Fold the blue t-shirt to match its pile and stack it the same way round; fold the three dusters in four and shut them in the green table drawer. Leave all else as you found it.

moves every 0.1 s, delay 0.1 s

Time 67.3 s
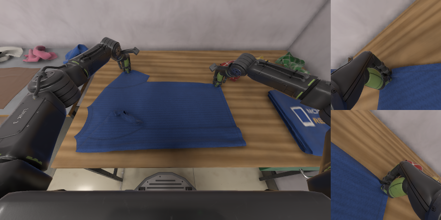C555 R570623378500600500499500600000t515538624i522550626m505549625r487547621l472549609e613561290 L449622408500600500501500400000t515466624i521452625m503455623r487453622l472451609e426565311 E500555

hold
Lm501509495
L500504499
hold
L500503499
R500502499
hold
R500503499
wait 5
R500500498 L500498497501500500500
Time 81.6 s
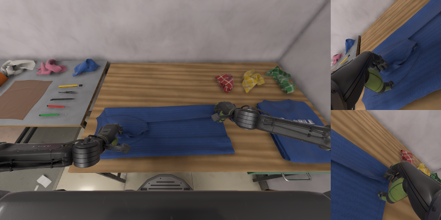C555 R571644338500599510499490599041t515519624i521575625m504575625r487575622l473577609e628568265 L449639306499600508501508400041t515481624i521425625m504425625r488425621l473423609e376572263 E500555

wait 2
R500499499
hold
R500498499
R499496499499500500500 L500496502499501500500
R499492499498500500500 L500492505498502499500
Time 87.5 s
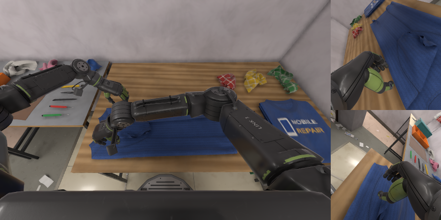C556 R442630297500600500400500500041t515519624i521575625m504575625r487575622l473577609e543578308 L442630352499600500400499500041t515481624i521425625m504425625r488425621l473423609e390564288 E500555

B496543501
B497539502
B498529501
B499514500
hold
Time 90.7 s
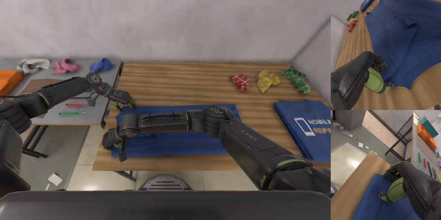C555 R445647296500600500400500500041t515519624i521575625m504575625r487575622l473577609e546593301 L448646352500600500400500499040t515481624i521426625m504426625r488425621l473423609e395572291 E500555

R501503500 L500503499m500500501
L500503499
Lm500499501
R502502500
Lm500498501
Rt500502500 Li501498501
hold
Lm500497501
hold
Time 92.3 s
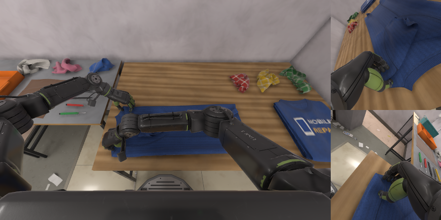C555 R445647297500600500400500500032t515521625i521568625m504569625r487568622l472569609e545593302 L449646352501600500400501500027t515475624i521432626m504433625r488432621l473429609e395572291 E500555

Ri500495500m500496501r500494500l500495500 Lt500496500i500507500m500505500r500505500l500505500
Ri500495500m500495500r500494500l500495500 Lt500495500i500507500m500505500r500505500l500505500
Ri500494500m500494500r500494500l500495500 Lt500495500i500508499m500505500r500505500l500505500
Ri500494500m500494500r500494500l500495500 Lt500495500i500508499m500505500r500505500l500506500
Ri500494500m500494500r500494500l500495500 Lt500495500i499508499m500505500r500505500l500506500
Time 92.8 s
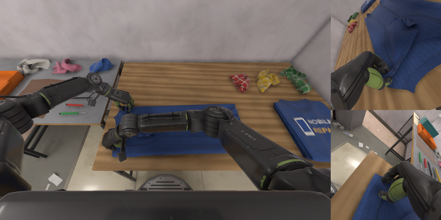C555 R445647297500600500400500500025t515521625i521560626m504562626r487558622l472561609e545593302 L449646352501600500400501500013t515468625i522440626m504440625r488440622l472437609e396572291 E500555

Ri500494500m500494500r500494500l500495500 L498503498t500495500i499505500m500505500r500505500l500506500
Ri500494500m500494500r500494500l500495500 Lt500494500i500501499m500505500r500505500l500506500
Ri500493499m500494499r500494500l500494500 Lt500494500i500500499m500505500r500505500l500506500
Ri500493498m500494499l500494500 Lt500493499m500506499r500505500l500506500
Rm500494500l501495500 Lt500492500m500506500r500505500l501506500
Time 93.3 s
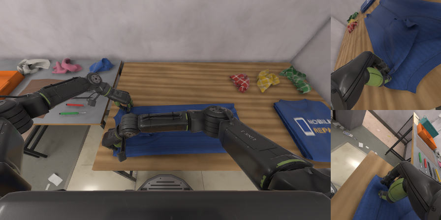C555 R445647297500600500400500500016t515521625i521551626m504552625r487549622l472553609e546593301 L449646352501600500400501500002t515462625i521444625m504446626r488448622l472446610e396572291 E500555

Rt500501500m500495500 Lt500493500m500501500r500505500
Rt501514498i500496499m500499499 Lt500494499m500502499r500501500l501501499
R501503500t502530492i498488495m501495496 Lt501479493i499511497m500509497r500501500l500500499
Rt505544483i497480490m501491494 Lt504465483i499520492m500513494r500501500
Rt505540481i498479489m501490495 Lt506455474i498525489m501516492
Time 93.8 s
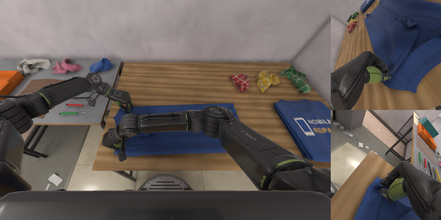C555 R445647297500600500400500500001t514530624i518546624m504546623r487548622l473549609e546593302 L449646352501600500400501500000t515459626i521444626m504447627r488452622l473451609e395572291 E500555

Rt506540481 Lt505455474i497525488m502516492
Rt506540480m501490495
Rt506540480
Rt506541480
L499502499
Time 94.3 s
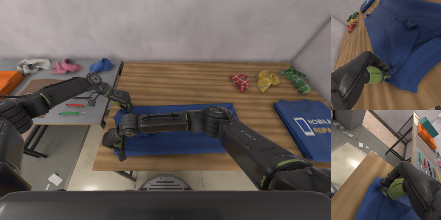C555 R445647297500600500400500500000t515532624i521546624m505546624r487548622l473549609e546593302 L448646352501600500400501500000t516456625i522444626m504450625r488453622l472451609e395572291 E500555

hold
L499503499
R501502499t506541479
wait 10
R502500499 L500501499
R502497499 L500498499
R503492500 L501493499500499501500
R505487500 L503488499
R507483499 L507483499
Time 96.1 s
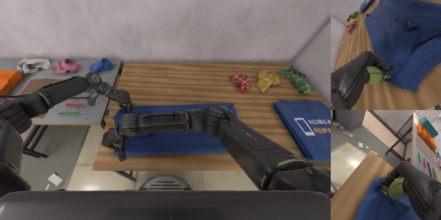C556 R446646297500600500400500500000t515534624i521547625m505546625r487548622l473549609e547592302 L449645352500600500400500500000t516456625i522443626m504450625r488453622l472451609e395571291 E500555

R509481498 L509480499
R511478498 L512478499
R513477499 L514478499
R513480499 L513480499
R511486499 L511485499
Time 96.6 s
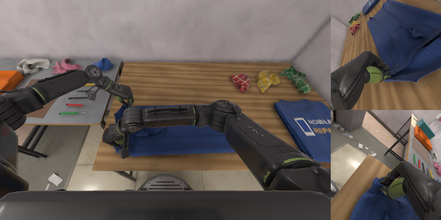C556 R451636296500600500400500500000t515534624i521547625m505546625r487548622l473549609e551589304 L453635352500600500400500500000t516456625i522443626m504450626r488453622l472451609e394567291 E500555

R506492499 L506491499
hold
L501499499
L501499499
hold
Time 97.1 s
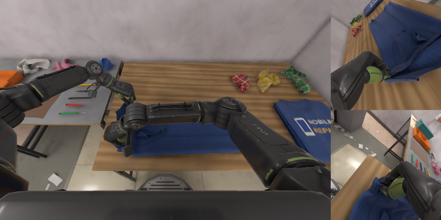C556 R453632297500600500400500500000t515534624i521547625m505546625r487548622l473549609e554587305 L456631352500600500400500500000t516456625i522443626m504450626r488453622l472451609e395566292 E500555

hold
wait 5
R504495499 L504495499501500501500
R509490499500500502500 L508491499501500502500
R514486499500500503500 L513486500500500503500e506490508
R517484499500500503500 L517484500500500503500e507488509
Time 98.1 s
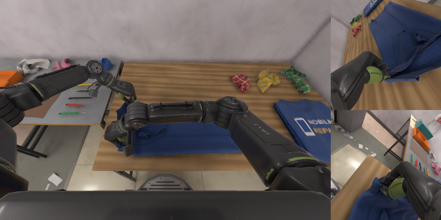C556 R455630297499600500400499500000t515534624i521547625m505546625r487548622l473549609e556586306 L457630351498600500400498500000t516456625i522443626m504450626r488453622l472451609e395565292 E500555

R519484499500500504500 L520484500500500504500
R520485499500500504500 L519485500500500504500
R520486499500500504500 L519486500500500504500
R520487500501500504500 L519487500500500504500
R521489499500500503500 L521488500500500504500
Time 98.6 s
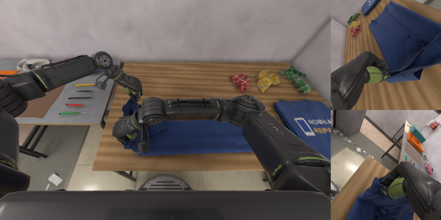C556 R464623297492600500400492500000t515534624i521547625m505546625r487548622l473549609e568585306 L466622352491600500400491500000t516456625i522443626m504450626r488453622l472451609e399559297 E500555

R521489499500500503500 L521489500500500504500
R522490499500499504500 L521491500500500504500
R523491499500499504500 L522491500500500504500e518491512
R523492499500500504500 L523492500500500504500e518490511
R523493500500500504500e529494491 L523492500501500504500
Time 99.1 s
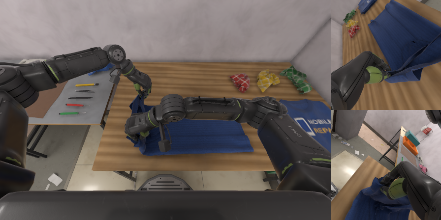C556 R475617297485599500401485500000t515534624i521547625m505546625r487548622l473549609e582584303 L476617352484599500401484500000t516456625i522443626m504450626r488453622l472451609e407555303 E500555

R519495499500500504500 L519495499500500503500
R514496499500500503500 L514495500500500502500
R507499499 L506499499
hold
hold
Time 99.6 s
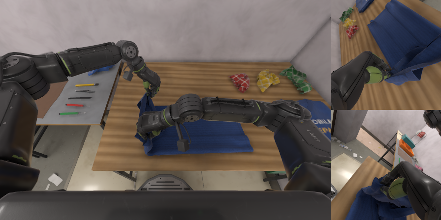C556 R483615297479598500402479500000t515534624i521547625m505546625r487548622l473549609e592582299 L484615353479598500402479500000t516456625i522443626m504450626r488453622l472451609e414552307 E500555

L500499499
hold
hold
hold
B500498500
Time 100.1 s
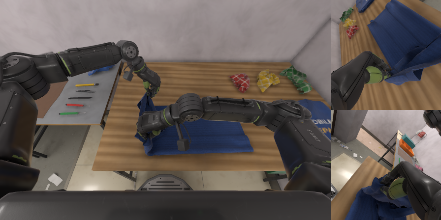C556 R483615297479598500402479500000t515534624i521547625m505546625r487548622l473549609e592582299 L485615353479598500402479500000t516456625i522443626m504450626r488453622l472451609e414552307 E500555

B500490500
B500479500
B501467500
R506499499 B501458500
B501450500
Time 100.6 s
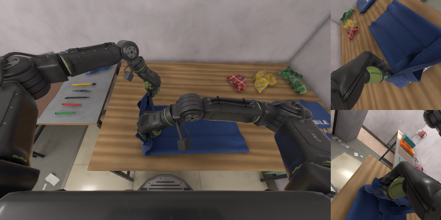C555 R484615298480598500402480500000t515534624i521547625m505546625r487548622l473549609e595582298 L486615353480598500402480500000t516456625i522443626m504450626r488453622l472451609e417552307 E500555

L501499499500500501500 B501444500
R499499498 B501440500
B501438500
B501438500
B501440500
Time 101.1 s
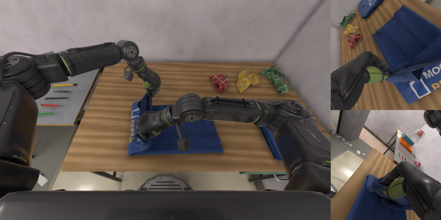C556 R483615297479598500402479500000t515534624i521548625m505546625r487548622l473549609e592582299 L485615353479598500402479500000t516456625i522443626m504450626r488453622l472451609e414552307 E500555

B501444499
B501450499
B501458500
B501468500
B500479500
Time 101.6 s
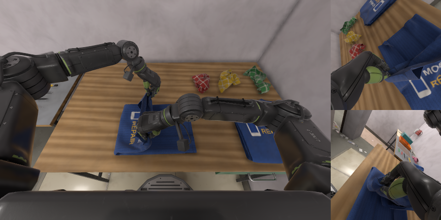C556 R482615297479598500402479500000t515534624i521548625m505546625r487548622l473549609e591582299 L484615353478598500402478500000t516456625i522443626m504450626r488453622l472451609e413552307 E500555

B500490500
hold
hold
hold
hold
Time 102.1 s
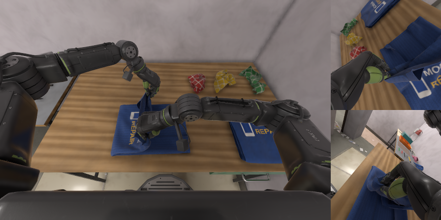C556 R483615297479598500402479500000t515534624i521548625m505546625r487548622l473549609e592582299 L484615353479598500402479500000t516456625i522443626m504450626r488453622l472451609e414552307 E500555

hold
hold
hold
hold
hold
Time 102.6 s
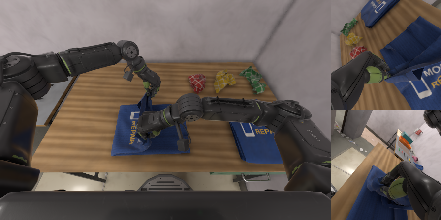C556 R483615297479598500402479500000t515534624i521548625m505546625r487548622l473549609e592582299 L485615353479598500402479500000t516456625i522443626m504450626r488453622l472451609e414552307 E500555

R504502499500500501500 L504501499500500501500
R508504500500500503500 L508504500500500503500
R513508500500500505500 L513507500500500506500
R516510501500500507500 L516509501500500507500
R517511500500500507500 L517510501501500507500
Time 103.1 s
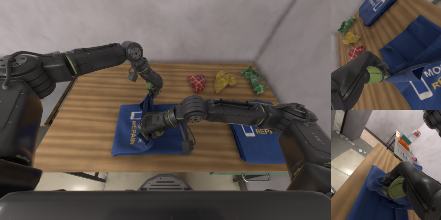C556 R486618298475597500403475500000t515534623i521548625m505546625r487548622l473549609e597583295 L488617353474597499403474500000t516456625i522443626m504450626r488453622l472451609e419552309 E500555

R517511500501500506500 L516511501500500507500
R516511501501500506500 L516511501500500506500
R515512501500500506500 L516511501500500506500
R515512501500500506500 L515511500501501506500
R516512501500500505500 L515511500501500506500
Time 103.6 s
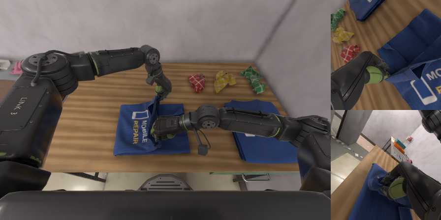C556 R494624299464593500407464500000t515535623i522548625m505546625r487548622l473549609e608585285 L496624354463593499407463500000t516456625i522443626m504450626r488453622l472451609e432554313 E500555

R516512500500500505500 L515511501500500506500
R515511500500499505500 L515511501500500506500
R515511500500499504500 L515511500501500505500e528503501
R515511500500500504500 L515511500501500505500
R515512500500500504500 L515511500500500505500
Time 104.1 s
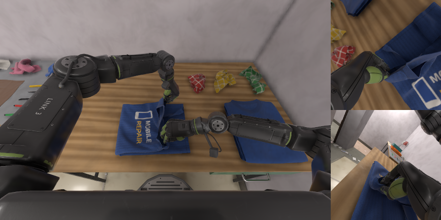C556 R502631299455589500411455500000t515535623i522548625m505546625r487548622l473549609e615585276 L504630355453588500412453500000t516455625i522443626m504450626r488453622l472451609e446556314 E500555

R515512500501500504500 L515512500500500505500
R515512501501500504500 L514512501501500505500e529518494
R514511500500499503500 L514512500500501505500e530520491
R511509500500499502500 L511510499500501503500e526516493
R508506500501500502500 L508506499501500502500e519510494
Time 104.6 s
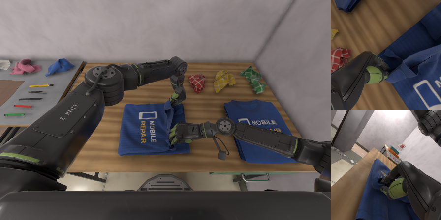C555 R510637300449586500414449500000t515535623i522548625m505546625r487548622l473549609e618589266 L511637355444583500417444500000t516455625i522443626m504450626r488453622l472451609e462563312 E500555

R504502499 L503502499
R500500499500500500500 L500500499
L498499500500500500500
L499499499
hold
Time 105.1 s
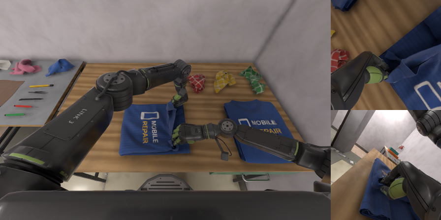C555 R513640300447585500415447500000t515535623i522548625m505547625r487548622l473549609e619590263 L514639356443582500418443500000t516455625i522443626m504450626r488453622l472451609e467566310 E500555

R500499499
hold
L498498499
L497498499
hold
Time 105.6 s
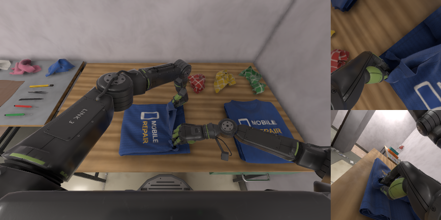C555 R513640300447585500415447500000t515535623i522548625m505547625r487548622l473549609e619590263 L514639355443582500418443500000t516455625i522443626m504450626r488453622l472451609e467566310 E500555

hold
hold
hold
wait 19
R499499499500500499500 L499498498500500498500
R500499499500500498500t505532485i497483492m500494496r500503500l499503500 L499498498500500496500t504465482i498521491m501508495r499496500l499497501
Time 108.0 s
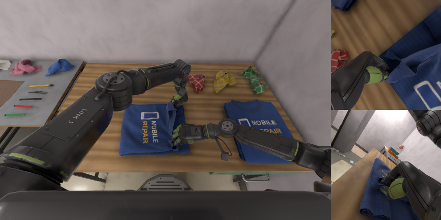C555 R513640300447585500415447500000t515535623i522548625m505547625r487548622l473549609e619590263 L513639355443582500418443500000t516455625i522443626m504450626r488453622l472451609e466566310 E500555

R500499499500500496500t502512495i499502499m499509500r500511501l498510501 L499498499500500495500t501491495i499504497m500494499r499486501l498488502e491506502
R500499499500500495500t501492501i500518501m499521501r500520500l499522501 L500499499500500494500t500518500i501488499m500485500r499475502l499481501e489508501
R501499499500500495500t501485501i500523500m499525501r500521500l500518500 L501499499500500493500t499526500i503486499m500480500r500483500l501481500
R502499499500500495500t501481502i499523498m500517500l500513499 L501498499500500493500t498528500i502486500m501481500r501492498
R503499499500500494500t500490501i499512499r500507499l501507499 L502498499500500493500t499513500i501494500m500491500r501495498l501492499
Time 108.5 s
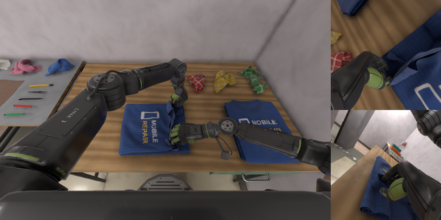C556 R514639300454589500411454500026t515526624i521566626m504569626r487569622l472569610e620587266 L514638355452588500412452500026t515473625i520431625m504433625r487432623l472430610e460568311 E500555

R503499499500500494500t500498500i500503500 L503499499500500493500t500503500
R503500499500500494500e502490507 L503499499500500494500t500498500m500501500
R504500499500500494500 L503498499500500494500
R505500500500500495500i500499500 L504498499501500493500
R505500499500500495500 L505499499501500493500
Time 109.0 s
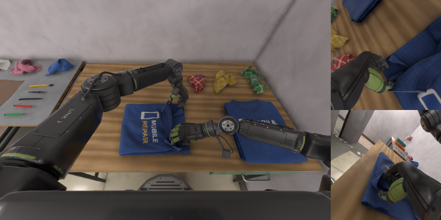C556 R517640300463593500407463500037t515521624i521573625m504573625r487573621l472574609e620583269 L517638355463593500407463500037t515479624i521427625m504427625r488427621l472425609e455569312 E500555

R505499499501500494500 L506499498500500494500
R506499499500500494500 L507498498500500494500
R507499499500500495500 L507498499500500493500
R508498499500500495500 L507499499500500493500
R509497499500500494500 L508498499500500493500
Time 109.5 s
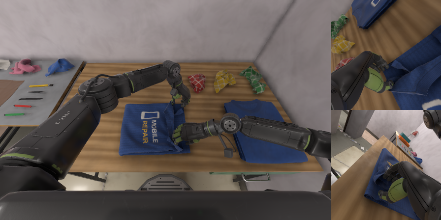C556 R521640300473596500404473500037t515521624i521572625m504573625r487573621l472574609e621580270 L521638355475597500403475500037t515479624i521427625m504427625r488427621l472425609e453572311 E500555

R509496499500500494500 L510497499500500493500
R510496498500500494500 L510495499500500494500
R510495499500500495500 L509494499500500494500
R505496499500500497500 L505496499t500499500
R501497499
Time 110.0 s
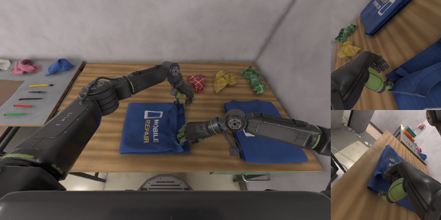C555 R527638300482598500402482500037t515521624i521572625m504573625r487573621l472574609e623576269 L527637355486599500401486500037t515479624i521427625m504427625r488427621l472425609e452574311 E500555

hold
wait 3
R498499499
R497499499
hold
R498499499
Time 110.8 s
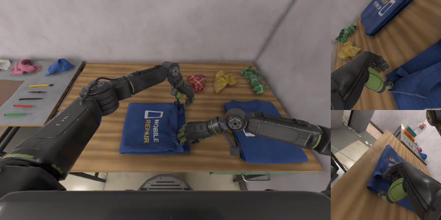C555 R527638300482598500402482500037t515521624i521572625m504573625r487573621l472574609e623575269 L527637355486599500401486500037t515479624i521427625m504427625r488427621l472425609e452574311 E500555

hold
Lt500498500
R499498499500500499500 L500497499500500499500
R499496499500500498500 L500495499
R499492499500500497500 L499492498500500497500
R499489499500500496500 L498489498501500496500
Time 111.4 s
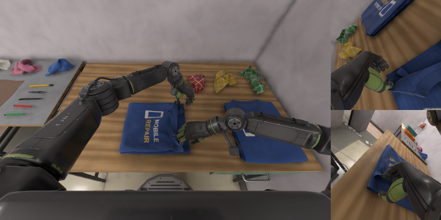C556 R526638300484599500401484500037t515521624i521572625m504573625r487573621l472574609e623575270 L527636355486599500401486500036t515478625i521427625m504427625r488427621l472425609e452574311 E500555

R498485498500500494500 L497485498501500495500t500500499
R497482499501500492500e497490512 L497481498500500494500
R496481499501500492500 L496480498500500494500
R496481499500500492500 L494481497500500494500
R494484499 L492485496500500495500
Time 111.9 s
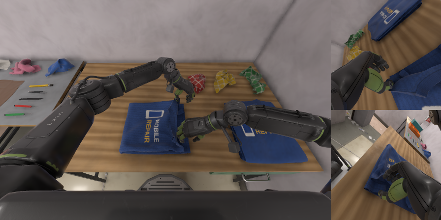C556 R526630300495600501400495500037t515521624i521572625m504573625r487573621l472574609e622572275 L527629355496600500400496500036t515479624i521427625m504427625r488427621l472425609e445573311 E500555

R491489500500500498500 L488490495t500499500e484496500
R487493501 L483495493t500500501
R482494502 L477496491
R477495504 L470498489
R472496505 L464498488
